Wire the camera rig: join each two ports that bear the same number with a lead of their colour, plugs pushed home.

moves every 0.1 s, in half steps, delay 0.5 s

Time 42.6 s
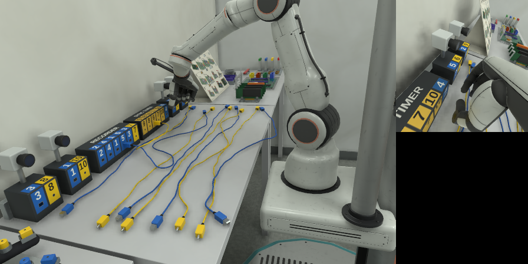C521 R467589566465593510532502595007t524546654i525588657m509561605r486557594l470556583e554492462

R525530541
R511516521
R503504505
R500498497501502501500
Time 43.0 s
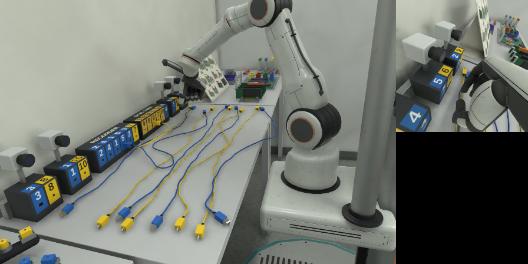C521 R475593586465593511533501595007t524546654i525588657m509561605r486557594l470555585e551496472

hold
R499498499
R487504502501502499500
R475512507
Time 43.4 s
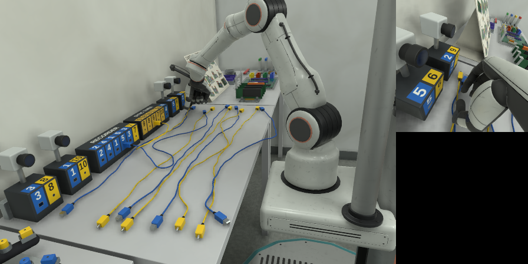C521 R480600596465593511533501594007t524546654i525588657m509561605r486557594l470555585e550499479

R471520509
R474524509
R486524504
R497520497501500501500
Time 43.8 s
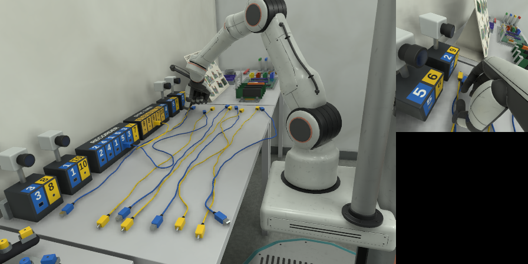C521 R480600596464593512534500594007t524546654i525588657m509561605r486557594l470555585e550499479

R515510484
R527502470
R536498463
R539498460
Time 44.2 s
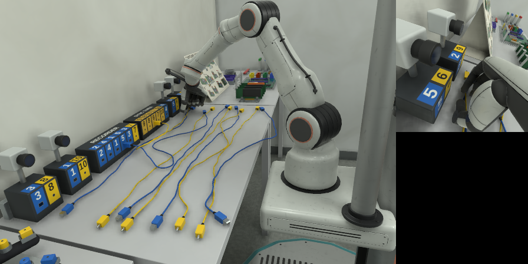C521 R474604598465593513534500594007t524546654i525588657m509561605r486557594l470555585e546503483

R542498459
R542498459
R538498464
R530496470
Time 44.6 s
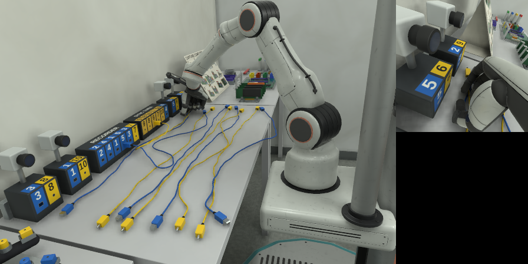C521 R477607595465593513534500594007t524546654i525588657m509561605r486557594l470555585e547501481

R516490482
R503482494
R497474500
R500472500
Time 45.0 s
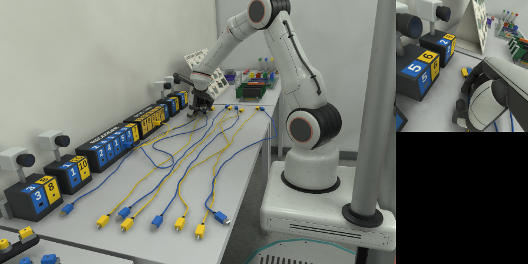C521 R485607586465593514534499594007t524546654i525588657m509561605r486557594l470555585e552496474

R501482499
hold
hold
R501490501500508500500
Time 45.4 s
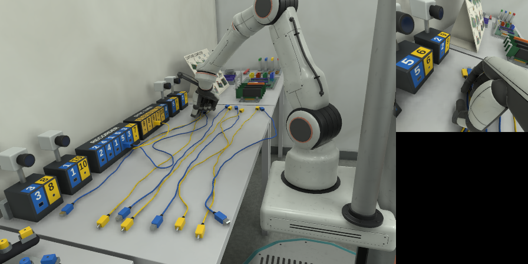C521 R489605582465593514535499594007t524546654i525588657m509561605r486557594l470555585e556494471

R502482504500516500500
R502482507500524500500
R503490508500532500500
R502496510500536500500
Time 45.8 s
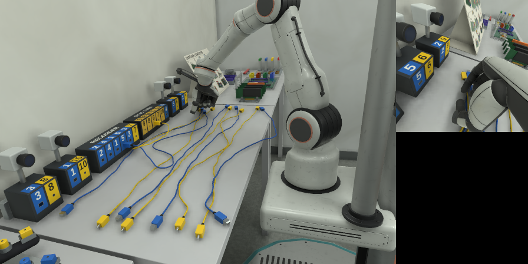C521 R489602582465593513534500594007t524546654i525588657m509561605r486557594l470555585e556493469

R503500511501536499500
R503500511501536499500
R503500511500538500500
R501500511499538499500
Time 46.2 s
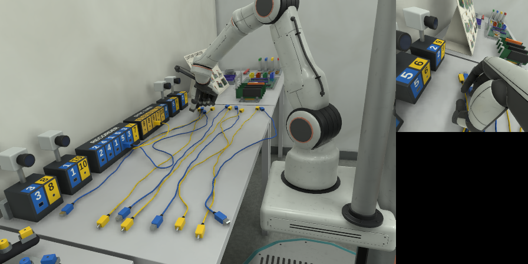C521 R489599584466593517544500590007t524546654i525588657m509561605r486557594l470555585e555493469

R501502511500538497500
R502502513501538499500
R502500513500538500500
R502500513500536500500
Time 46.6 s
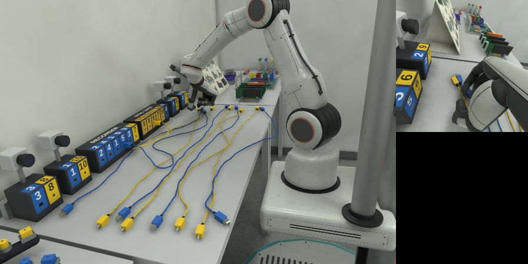C521 R490599587472593526567500574007t524546654i525588657m509561605r486557594l470555585e550496473

R505500512500536500500
R505500512500538500500
R504500514500538500500
R504502514500536497500
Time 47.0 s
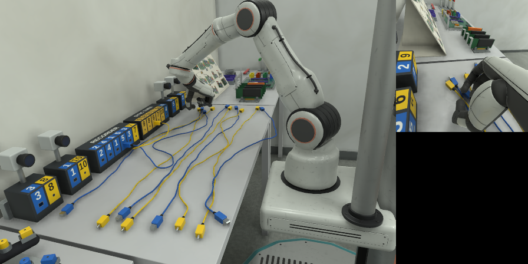C521 R491599590481593532585499552007t524546654i525588657m509561605r486557594l470555585e542502479

R504500514500534497500
R503500511500528500500
R503500508500520500500
R503500503500510500500
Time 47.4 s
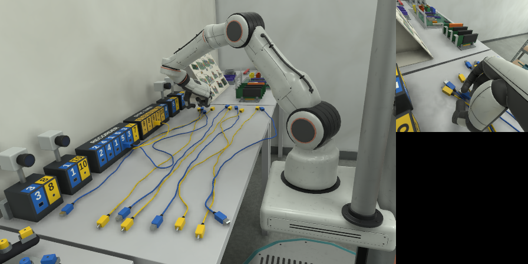C521 R492599593490593536597500526007t524546654i525588657m509561605r486557594l470555585e534510486

hold
R501498499501500501500
hold
hold
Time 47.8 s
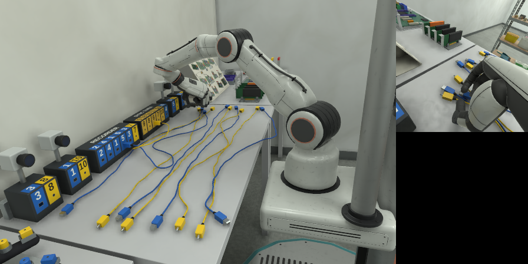C521 R492600596500593537600499501007t524546654i525588657m509561605r486557594l470555585e528522493

R502500510500486500500
R501504523500474500500
R504508528501468501500
R503514527501466501500
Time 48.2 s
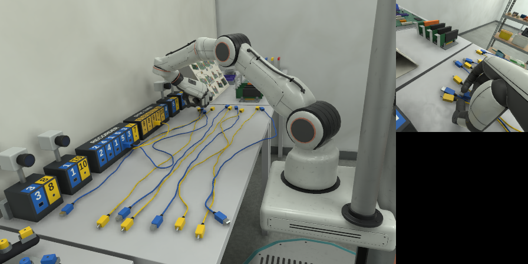C521 R493600596502593537600499496007t524546654i525588657m509561605r486557594l470555585e527524495

R502520518501476501500
R502526510501488501500
R501518501501494501500
R501510499i499501502
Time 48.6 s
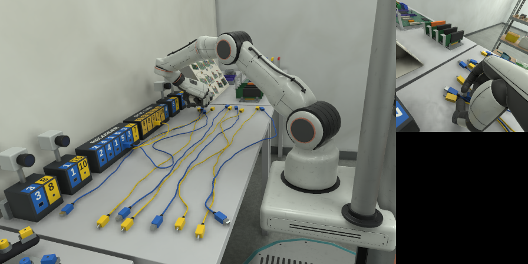C521 R493601599499593537600499506007t524546654i525588657m509561605r486557594l470555585e528522494

Ri499502503
hold
R500508497
R500498500i499503503
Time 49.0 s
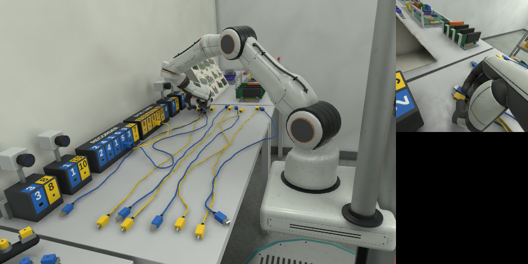C521 R493605603492593537597500523006t524546654i526586655m509561605r486557594l470555585e531519493

R499488504i499503504
R498490509i499503503
R496494507500500500500i499501501
R497502503i500499498
R500504500
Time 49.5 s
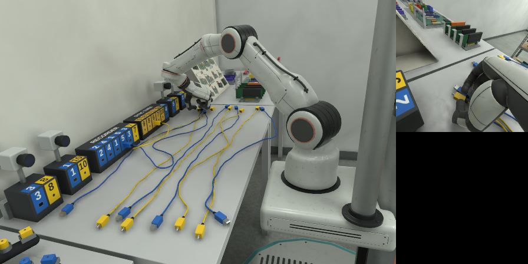C521 R492605603491593537597500524006t524546654i525586655m509561605r486557594l470555585e532518493

Ri500499498
R497500497
R491500498500496500500i500499500
R489500498500492500500
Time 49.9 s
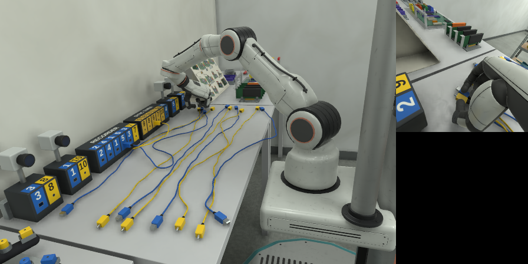C521 R492603605491593536597500524008t524546654i524589658m509562605r486557594l470555585e531519494

R486500498500488503500
R484500497499484504500
Ri500500501
hold
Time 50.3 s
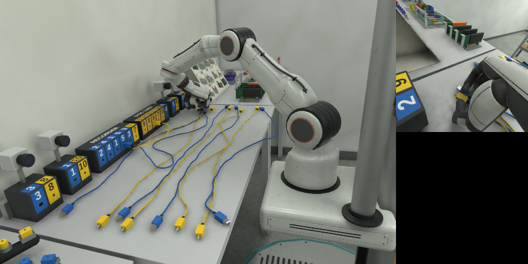C521 R491604605491593536597500524007t524546654i525588656m509562605r486557594l470555585e531520494

hold
hold
hold
hold
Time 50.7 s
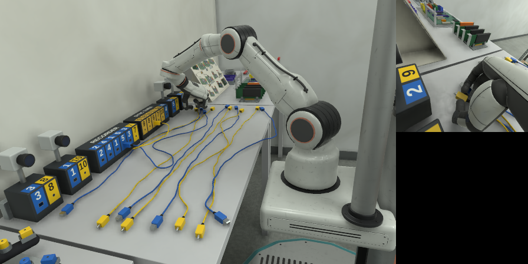C521 R488604605487593535594501533007t524546654i525587656m509562605r486557594l470555585e531518493

R494498497499494501500
R486500495499488501500
R483502495500486503500
R481504494499486504500
R483504495499486504500
R487506496499488504500
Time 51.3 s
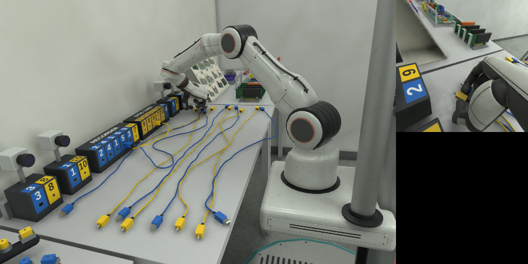C521 R488605605486593535594501533007t524546654i525588657m509562605r486557594l470555585e532518493

R496502499500492503500
R506500500
hold
hold
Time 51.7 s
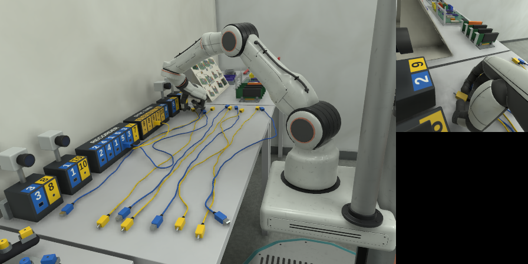C521 R484606604482593532591503542007t524546654i525588657m509562605r486557594l470555585e532516491

hold
R503498500
R504498501
hold
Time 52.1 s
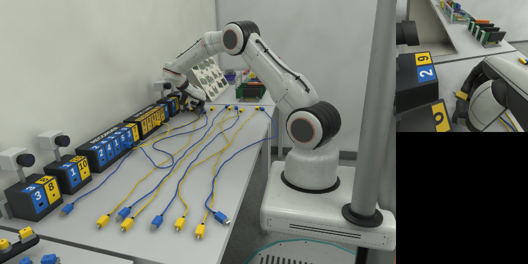C521 R482607604478593531588505548007t524546654i525588657m509562605r486557594l470555585e533515491

hold
hold
Rt500505500i501494499
hold
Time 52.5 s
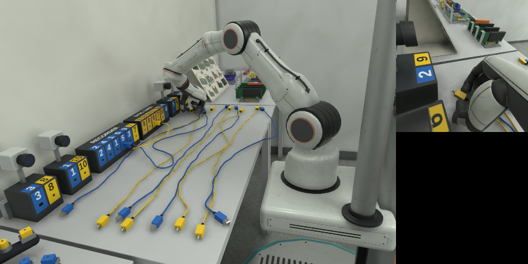C521 R482607604478593531588505548007t524546654i525588657m509562605r486557594l470555585e534515491

Ri500495500
Rt500499499i500499499
Rt500503498i500496498m500500497r500500497l500500498
Rt501506497i501493496m500499495r500500496l501500496
Rt501508497i501493496r500500496
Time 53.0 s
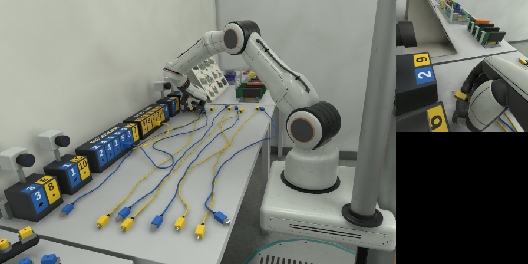C521 R483607604478593531588505548003t524548654i526585657m509562605r486557594l470555585e534515491

Rt501509497i501492497m500500495r500500496l501501496
Rt501508497m500500495r500500496l501501496
Rm500500496r500500496
Rm500500496r500501496l500501497
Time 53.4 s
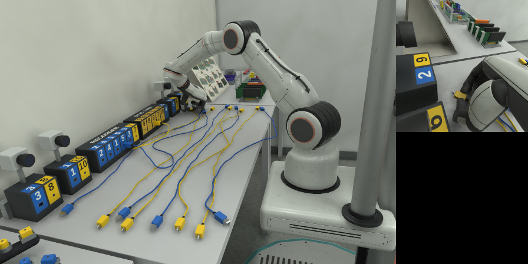C521 R483607604478593531588505548002t524549654i526583656m509562603r486557593l470555583e534515491

R501486496t502510496i502490495m500500496r500501496l500501497
R502466491t502511495i502489494m500500496r500501496l500501497
R502448486500494500500t502512495i502488494m500501497r499501496l500501497
R505442480500484500500m500502498
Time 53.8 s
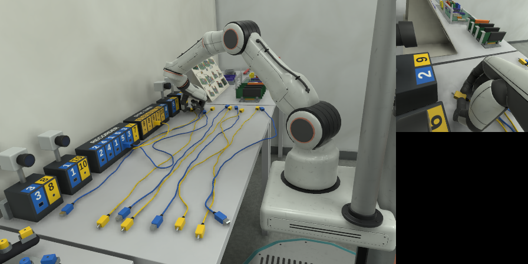C521 R483607604478593531588505548000t524550654i526582656m509561597r486557587l471556578e534515491

R506448478501474499500m500502498r499502498l500501498
R506464478501468499500
R505482480500468497500
R505490483501466499500m500501499r500502499
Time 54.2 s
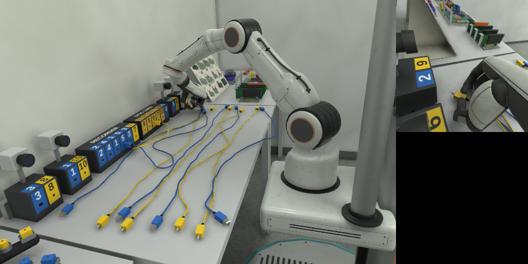C521 R483602603478593531587505548000t524550654i526582656m509561592r486558582l470558574e534513490

R505494486501466499500
R505496486500466500500
R499500489500466500500
R495502490501466499500
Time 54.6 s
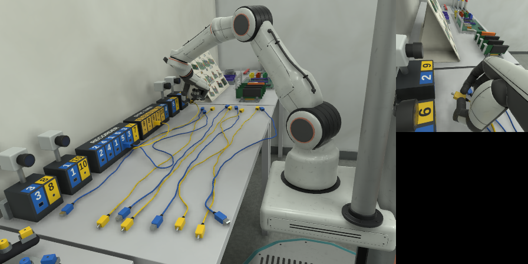C521 R483593599473593526576504565001t524551654i526582657m509563590r486559580l469559572e541505483

R487508494501466499500
R477514498501468499500
R469520505501474501500
R465520509501484501500
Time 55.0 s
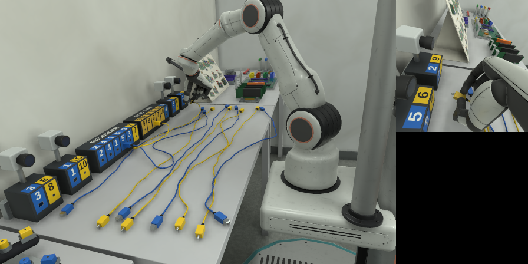C521 R483593595469593519557503582001t524551654i526582657m509564589r486561579l469559572e548499478

R472516507500492500500
hold
hold
hold
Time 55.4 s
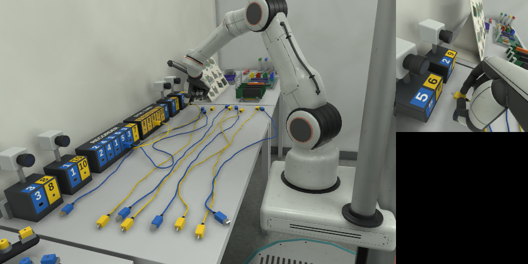C521 R479596594466593512535501594001t524551654i526582657m509564589r486561579l469559572e550498477

R501498499
hold
R501498501
R500498503
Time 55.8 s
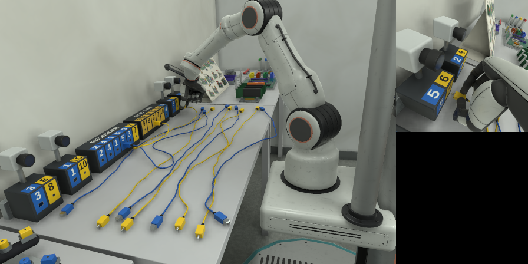C521 R474599596466593510530501595001t524551654i526582657m509564589r486561579l469559572e548501480

R497498503
R495498503
R493496502
R492496500
R492496500500504494500
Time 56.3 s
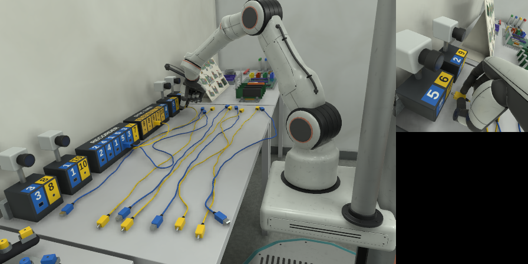C521 R474599596466593510530501595001t524551654i526582657m509564589r486561579l469559572e548501480

R493496499498508490500
R490496499
R492496500
hold
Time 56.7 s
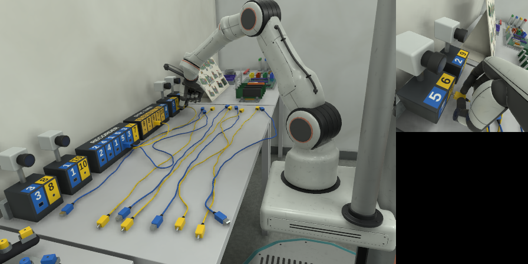C521 R473599597465593510530501595001t524551654i526582657m509564589r486561579l469559572e547501481

hold
hold
Rt502510496i502489495
R501498499t501504499i501495498
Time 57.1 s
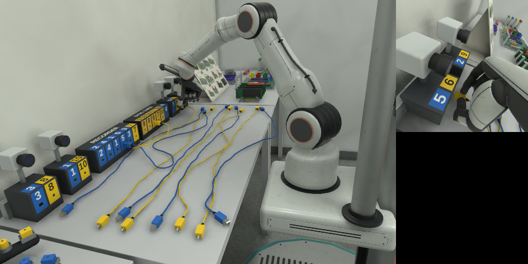C521 R472598597470595510534501594001t524551654i526582657m509564589r486561579l469559572e544503482

Rt500499500i500501500
R504498498501500501500
R517500493502500504500t500498500i500502500
R526500489502500507500t500498500i500502500
R528500490503502508500t500496500i499504500
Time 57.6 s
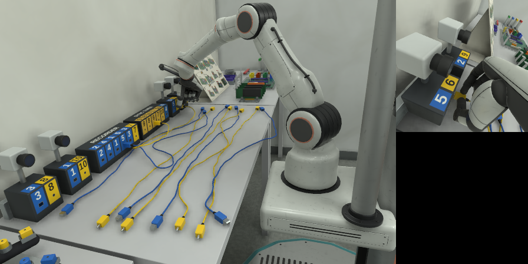C521 R471598597470595510533501594001t524551654i526582657m509564589r486561579l469559572e544503483

R518502492503502505500t500497500m500499503r500499502l500499502
R508502494t500499500m500499508r500496505
R503500497500500503500m500499508r500497508l500499506
Rm500500509r500499506l501499504
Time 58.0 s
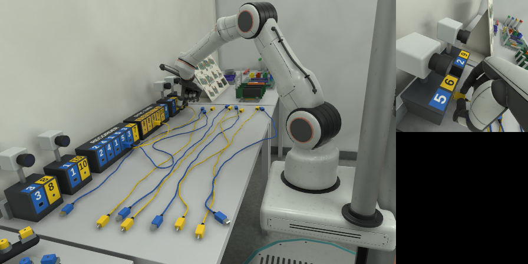C521 R472599597469594511533500594004t524549654i526583657m509564589r486561579l469559572e545502482

R501498499500500500500m500499507r500500504l501498507
Rt501503500i501497499m500499508r500500507l501498507
Rt501505500i501494499l501499506
hold
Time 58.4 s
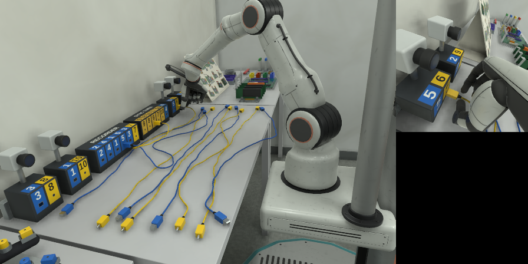C521 R476599596465593513534500594008t524546654i525587657m509563592r486559582l469558573e548500480

Rt500503500i500495500
Ri500496500
Rt499502500i500496500
Rt500503500i501495500
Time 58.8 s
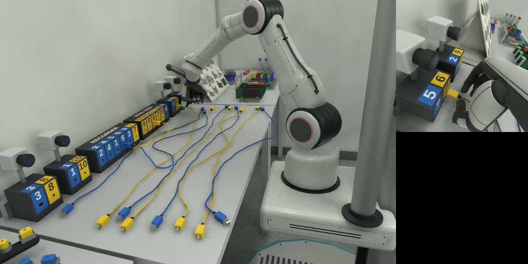C521 R476599596464593513534500594006t524547654i525587657m509562603r486557590l469556582e548500480

Rt500504500i501495500
Rt500504500i500495500
Rt500504500i500497500
Rt501503498i501496498m500500499
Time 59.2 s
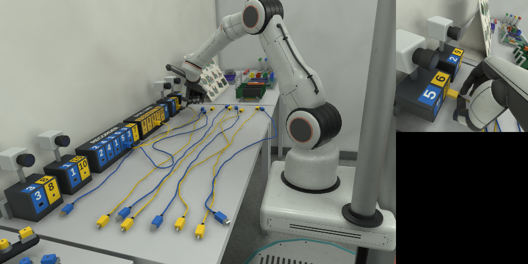C521 R476599596464593513534500594000t525551654i526581656m509562606r486557594l470556585e548500480

Rt502511494i503489493m500500496r500500496l500500497
Rt503518489i504482487m500499495l501500496
Rt503521488i504479486m500500495r500500496
Rt503522487i504478485m500500495r500500496l501501496
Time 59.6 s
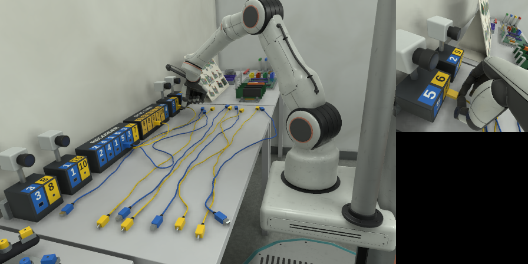C521 R476599596464593513534500594000t524555655i526576657m509562606r486557594l470556585e548500480

R496494496m500500495r500500496
R487490496m500500496r500501496l501501497
R481492497t504521488m500500496r500501496l500501497
R480496498m500500496r500501496l500501497
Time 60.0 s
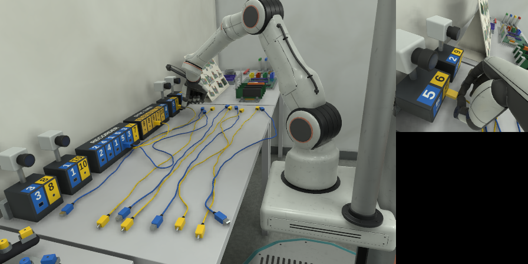C521 R476599596464593513534500594000t525555655i528576657m509561602r486557591l470556582e548500480

R480496498m500500496r499501496l500501497
hold
Rt505521488m500502498r499501497l500501498
hold
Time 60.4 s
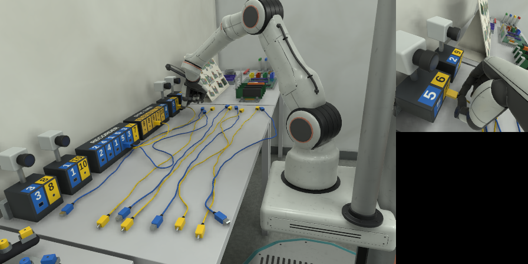C521 R476599596465593513535500594000t524556655i526576657m509561596r486557586l470557578e548500480

R486498498i505478485m500501499r500501499l500501499
R493498499t504514492i503485490m500500503r500500502l501499502
R500498500500500500500t503500498i501500496m500496506r500499509l502496504
R500498500t502491500i498510498m499499509r500498508l501497510
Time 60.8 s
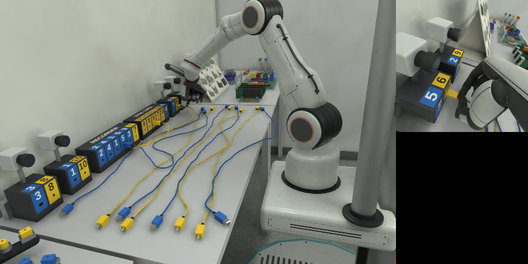C521 R475598596465593513535501593000t522556654i526576658m510562591r486559581l469558574e547500480

R496496499t500489501i495511499m499500509r500499505
Rt500490501i496512501m499501509r500500503
Rt500496501i499504501r500500503l500500503
Rr500500503
Rt500501500i500498500r500500503
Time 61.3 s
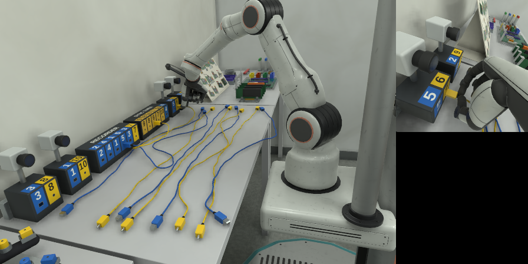C521 R475599596464593513536501593000t524555654i529577656m510561595r486558586l470556576e548500480

Rr500500503
Rr500500502
R501496499i500499500
hold
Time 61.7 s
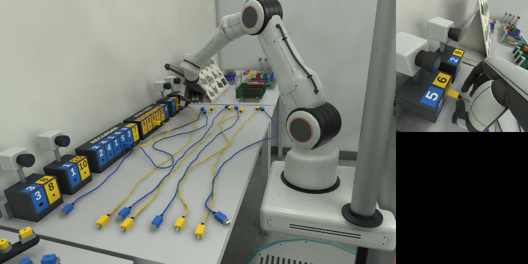C521 R475599596465593513535501594009t525545655i525589657m509561605r486557591l469556584e547500480

hold
hold
R512480495
R525462490501502501500
R530452487501514501500
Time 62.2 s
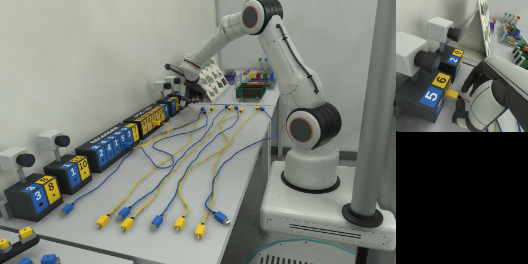C521 R475598596465593513535501594008t525546655i525588657m508561605r486557594l469555585e548500480

R527458484500526500500
R520470486499532499500
R515482486499536499500
R511492488500538497500
R508496491501536499500
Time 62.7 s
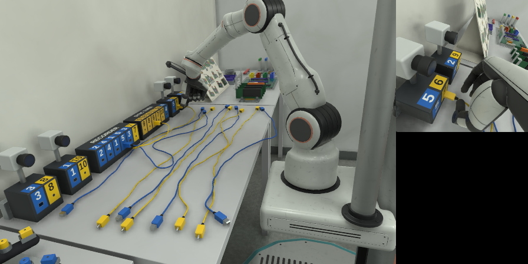C521 R478594595464592513536500593007t525546655i525588657m508561605r486557594l469555585e550498477

R507500493500536500500
R505502491499536499500
R505502491500538497500
R507506490499538499500
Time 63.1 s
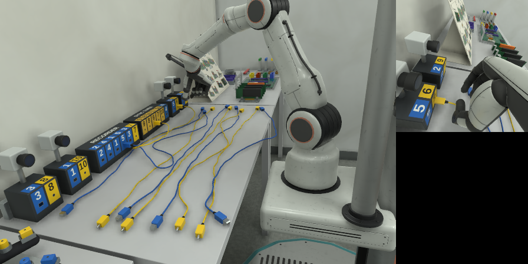C521 R483588593468592521556501583007t525546655i525588657m508561605r486557594l469555585e550497474

R509508490499536499500
R514510491500536500500
R518514486500536500500
R524520482499536499500
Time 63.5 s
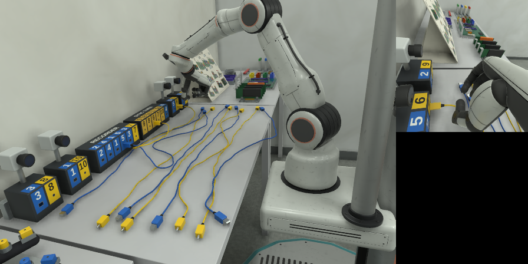C521 R485588591475592529576501565007t525546655i525588657m508561605r486557594l469555585e545499476

R536526478500536497500
R545534473501534499500
R547534475500524500500
R540530479499514499500
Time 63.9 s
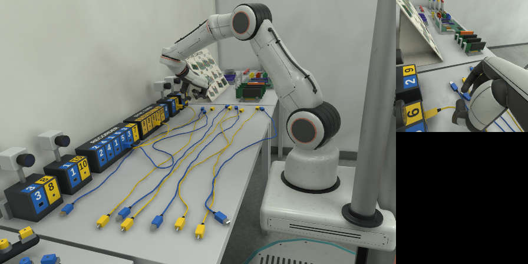C521 R487589590484593534591501541007t525546655i525588657m508561605r486557594l469555585e539504479

R525516487499506499500
hold
hold
hold
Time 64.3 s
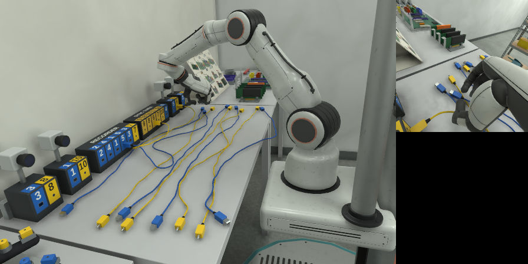C521 R495595586494592538599500516007t525546655i525588657m508561605r486557594l469555585e536507482

R501506511500502500500
R499514526
R499524531500502500500
R500526527500502500500
